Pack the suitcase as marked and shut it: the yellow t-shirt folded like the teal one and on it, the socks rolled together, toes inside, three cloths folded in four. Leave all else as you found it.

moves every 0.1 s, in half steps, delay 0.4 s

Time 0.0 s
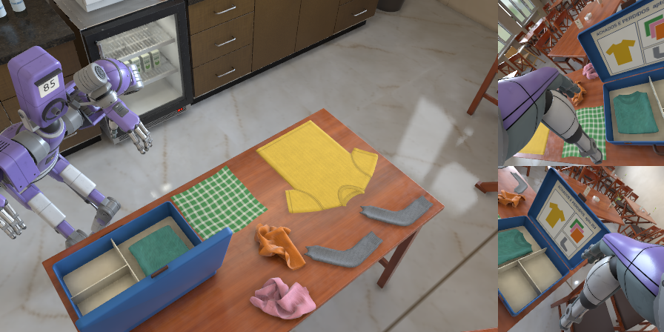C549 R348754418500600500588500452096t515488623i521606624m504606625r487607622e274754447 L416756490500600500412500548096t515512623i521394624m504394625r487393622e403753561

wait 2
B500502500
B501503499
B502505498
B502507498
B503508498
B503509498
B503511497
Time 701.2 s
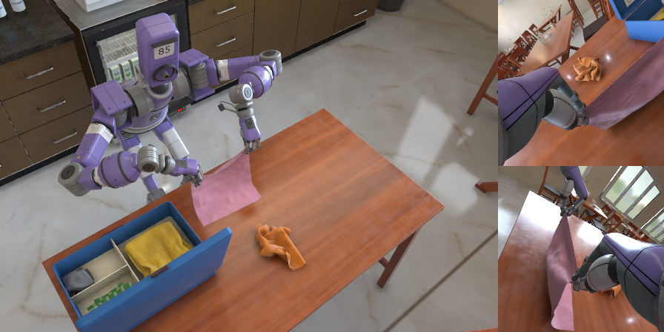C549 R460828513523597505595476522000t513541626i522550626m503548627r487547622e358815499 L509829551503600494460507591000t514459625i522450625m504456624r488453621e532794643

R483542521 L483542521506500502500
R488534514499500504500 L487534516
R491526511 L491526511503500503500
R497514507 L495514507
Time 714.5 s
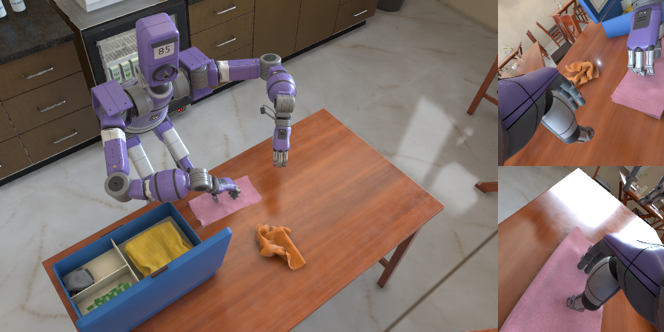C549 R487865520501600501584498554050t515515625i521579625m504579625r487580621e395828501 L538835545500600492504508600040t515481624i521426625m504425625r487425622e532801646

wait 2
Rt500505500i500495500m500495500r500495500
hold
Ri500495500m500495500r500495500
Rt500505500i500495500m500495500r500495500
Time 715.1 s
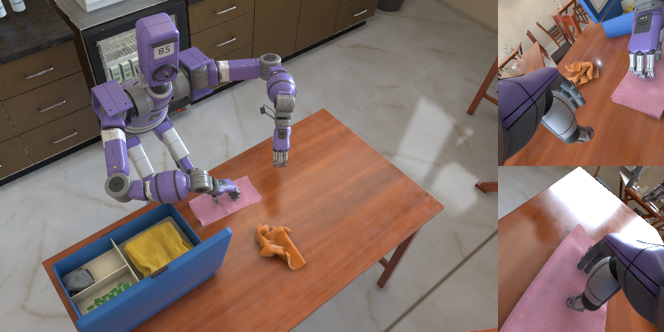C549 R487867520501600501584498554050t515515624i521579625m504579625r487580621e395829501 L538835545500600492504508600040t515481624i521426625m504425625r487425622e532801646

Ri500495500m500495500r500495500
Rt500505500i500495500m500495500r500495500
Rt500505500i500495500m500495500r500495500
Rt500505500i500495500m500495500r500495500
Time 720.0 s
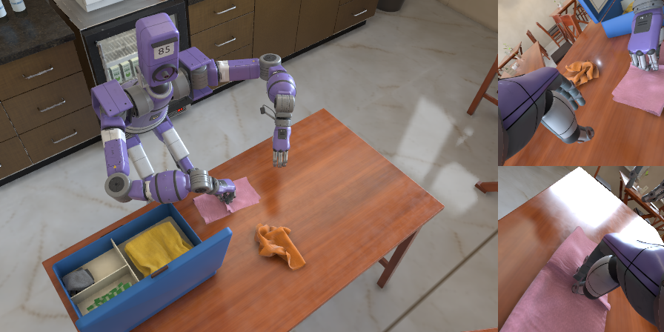C549 R487866520501600501584499554000t515536625i521552626m504550626r487547622e395828501 L538835545500600492504508600040t515481624i521426625m504425625r487425622e532801646

R500472500500498500500t501515495m501494497
R500468500500496500500
R500464500i498492497
R500460500500496500500e507474494
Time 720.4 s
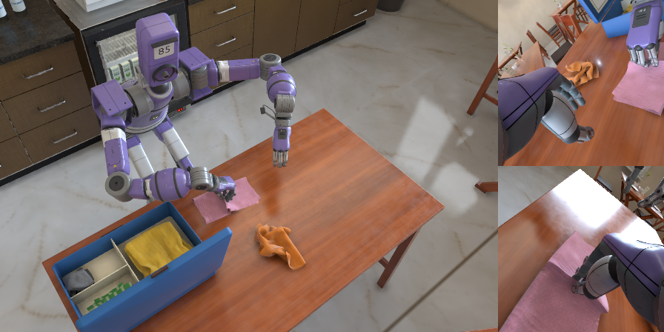C549 R487861520500600500583500555000t515536625i522551626m504550626r487547622e396826500 L538835545500600492504508600040t515481624i521426625m504425625r487425622e532801646

R502456501500496500500
R500454500
R500450500500496500500
R500446500
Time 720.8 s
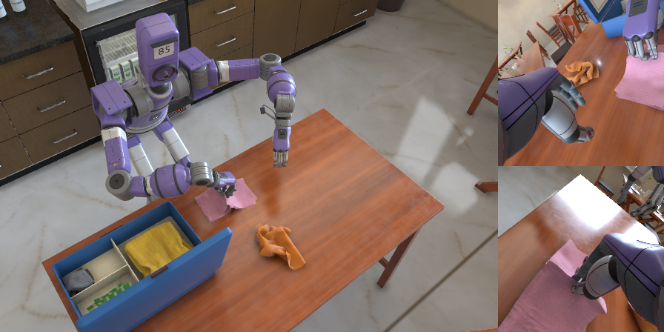C549 R487855520500600500582500557000t515536625i522551626m504550626r487547622e397823500 L538835545500600492504508600040t515481624i521426625m504425625r487425622e532801646

R500446500500496500500
R500454500
R500466500500498500500
R500482500
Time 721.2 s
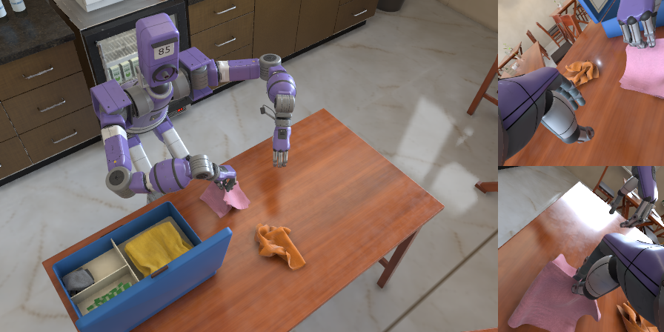C549 R487844520500600500581500559000t515536625i521551626m504550626r487547622e399817499 L538835545500600492504508600040t515481624i521426625m504425625r487425622e532801646

hold
hold
hold
hold
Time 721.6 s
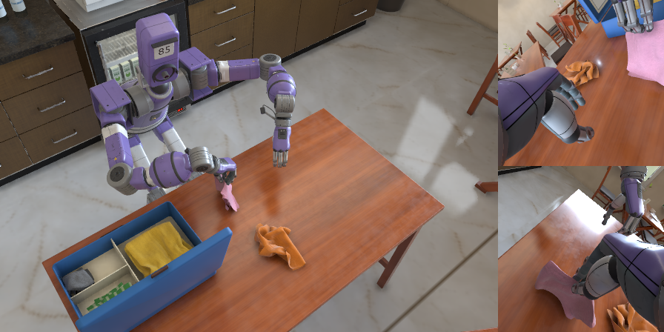C549 R487834520500600500579500561000t515536625i521551626m504550626r487547622e401812499 L538835545500600492504508600040t515481624i521426625m504425625r487425622e532801646

hold
hold
hold
hold
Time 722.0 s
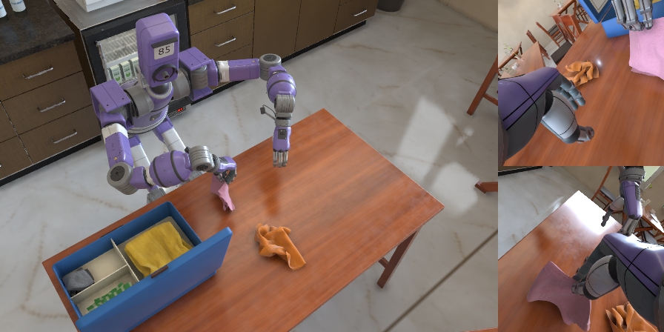C549 R487834520500600500579500561000t515536625i521551626m504550626r487547622e401812499 L538835545500600492504508600040t515481624i521426625m504425625r487425622e532801646

hold
hold
hold
hold
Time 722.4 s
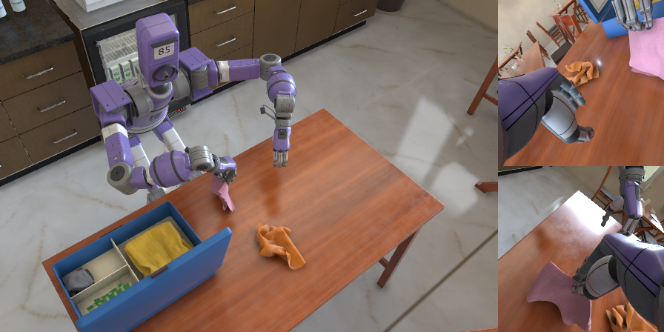C549 R487834520500600500579500561000t515536625i521551626m504550626r487547622e401812499 L538835545500600492504508600040t515481624i521426625m504425625r487425622e532801646

hold
R499486497499500502500
R495472496
R492460493499500502500
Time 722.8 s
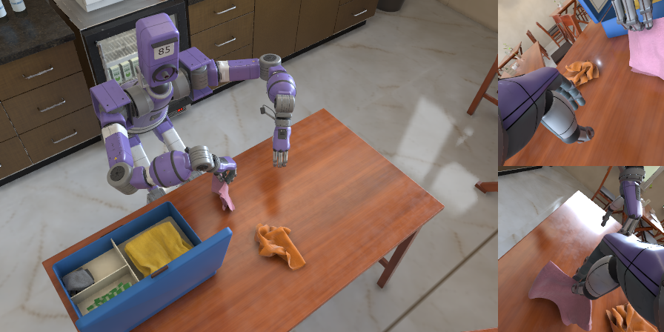C549 R487834520500600500579500561000t515536625i521551626m504550626r487547622e401812499 L538835545500600492504508600040t515481624i521426625m504425625r487425622e532801646

R491452490e501466498
R492450493497500501500
R490452492497500503500
R492460493
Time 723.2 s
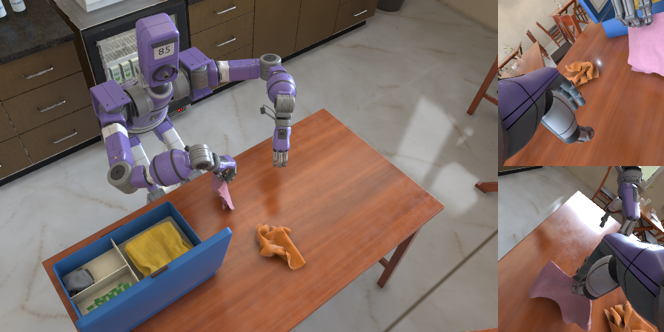C549 R486830519499600500579501561000t515536625i521551626m504550626r487547622e402809499 L538835545500600492504508600040t515481624i521426625m504425625r487425622e532801646

R496470494499500502500
R499484497
hold
hold
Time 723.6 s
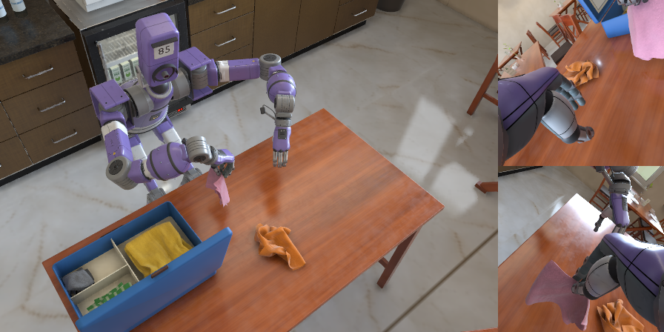C549 R485820517498600498579503561000t515536625i521551626m504550626r487547622e402803499 L538835545500600492504508600040t515481624i521426625m504425625r487425622e532801646

hold
hold
hold
hold
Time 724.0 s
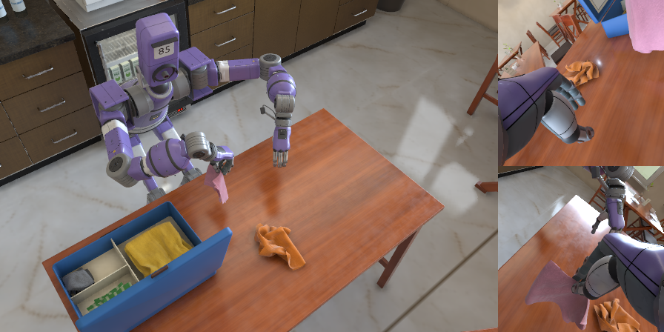C549 R484816517497600498579503561000t515536625i521551626m504550626r487547622e403801499 L538835545500600492504508600040t515481624i521426625m504425625r487425622e532801646

hold
hold
hold
hold
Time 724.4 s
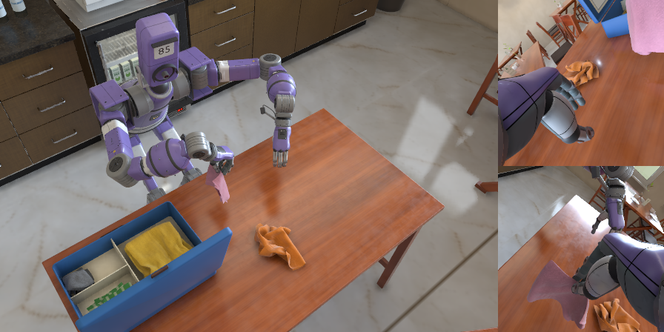C549 R484816517497600498579503561000t515536625i521551626m504550626r487547622e403801499 L538835545500600492504508600040t515481624i521426625m504425625r487425622e532801646

hold
hold
hold
hold
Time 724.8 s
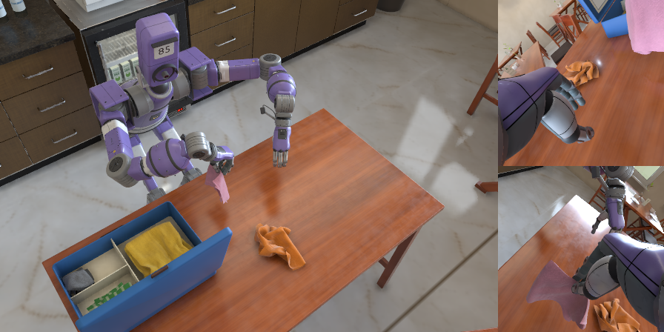C549 R484816517497600498579503561000t515536625i521551626m504550626r487547622e403801499 L538835545500600492504508600040t515481624i521426625m504425625r487425622e532801646

hold
hold
hold
hold
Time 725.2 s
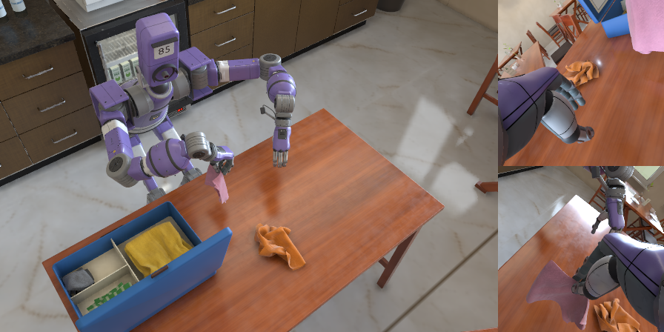C549 R484816517497600498579503561000t515536625i521551626m504550626r487547622e403801499 L538835545500600492504508600040t515481624i521426625m504425625r487425622e532801646

R488492493
R474482485
R461472478499500502500
R455470473
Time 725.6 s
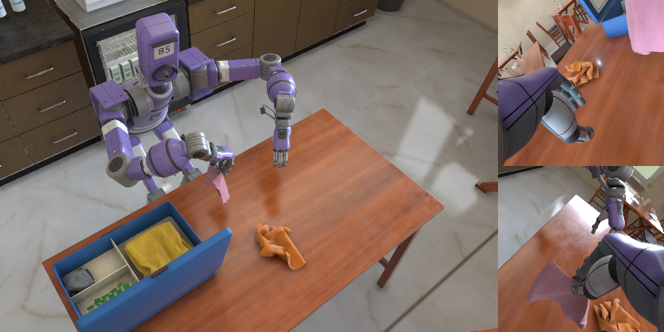C549 R484816517497600498579503561000t515536625i521551626m504550626r487547622e403801499 L538835545500600492504508600040t515481624i521426625m504425625r487425622e532801646

R450478469499500502500
R446488467e456494491
R441494463499500502500e452498491
R440496463e451504493
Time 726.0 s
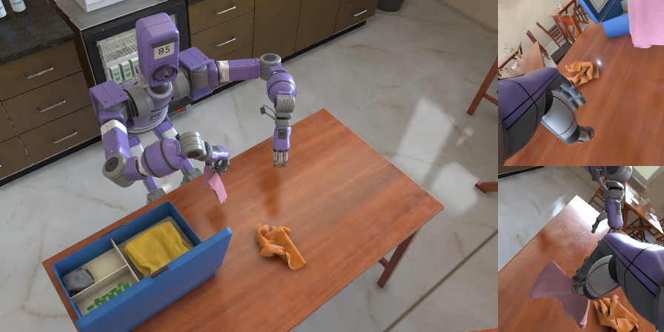C549 R479813514497600498579504561000t515536625i521551626m504550626r487547622e400800498 L538835545500600492504508600040t515481624i521426625m504425625r487425622e532801646

R436498461e444504495
R436500461
R433500458
R432500455
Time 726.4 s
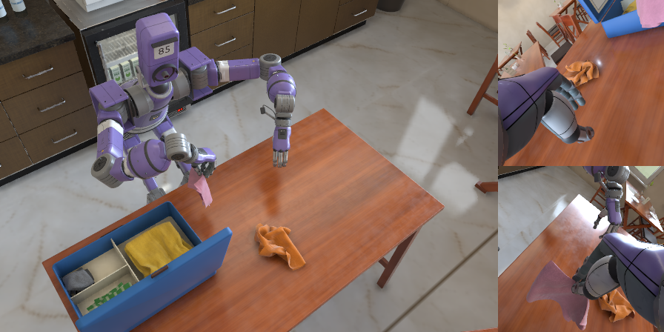C549 R465809505496600497579505561000t515536625i521551626m504550626r487547622e387799495 L538835545500600492504508600040t515481624i521426625m504425625r487425622e532801646

R430500454499500502500
R428498454
R425498450
R423500450e452494507
